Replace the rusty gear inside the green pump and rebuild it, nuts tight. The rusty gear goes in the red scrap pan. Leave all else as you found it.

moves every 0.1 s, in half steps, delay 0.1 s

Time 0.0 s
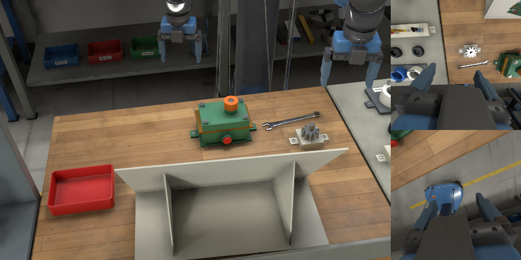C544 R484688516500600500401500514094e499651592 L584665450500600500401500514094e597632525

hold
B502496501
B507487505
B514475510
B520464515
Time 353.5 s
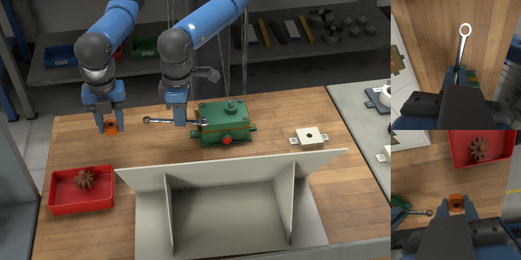C544 R440687444500600500400500491037e450639522 L482691451500600500511500599013e528628516

L483478496
R500498502 L496464500500494500500
L504470502500478500500
L510488503500458500500
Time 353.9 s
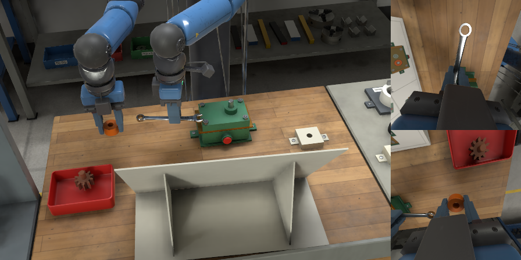C544 R440687444500600500400500491037e450639522 L480686451500600500503500600013e527627516

L517502504500434500500
L521510504500418500500
L521512504500416500500
L519510504500424500500
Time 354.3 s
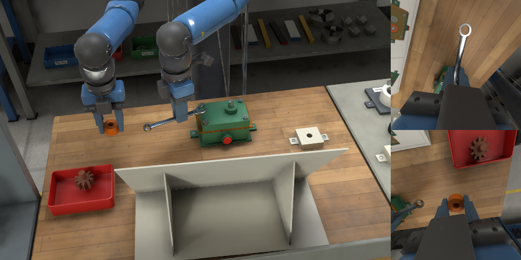C544 R440687444500600500400500491037e450639522 L483687451500600500455500589013e529629517

L513508505500444500500
L506504501500466500500
L504500502500484500500
L502498500500494500500
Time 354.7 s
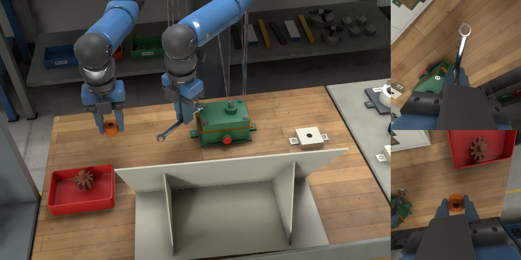C544 R440687444500600500400500491037e450639522 L486689452500600500425500567013e531631518

hold
hold
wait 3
L498504502500502500500
L498508504500504500500
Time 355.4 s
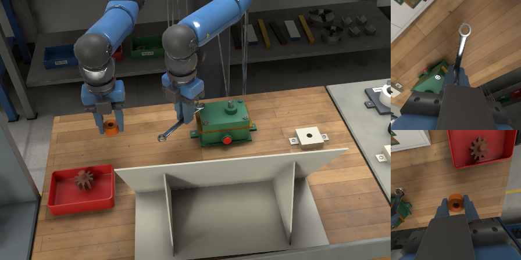C544 R440687444500600500400500491037e450639522 L486689452500600500425500566013e531631518

L498510504
L500510502
L500506502
L502502504
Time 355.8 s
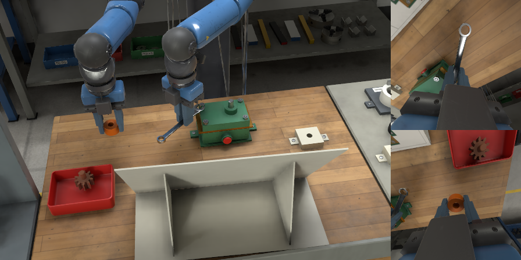C544 R440687444500600500400500491037e450639522 L486691452500600500426500567013e531631518

L503500506
L503498506
L501498506
L499498506
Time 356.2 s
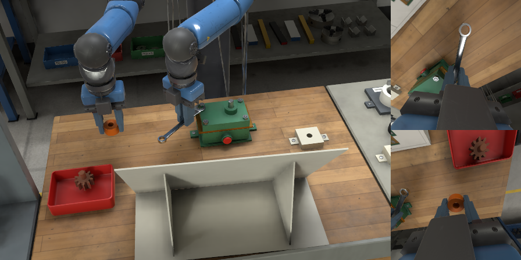C544 R440687444500600500400500491037e450639522 L486691453500600500426500567013e531632519

L501498506
hold
L500498504
L500498502
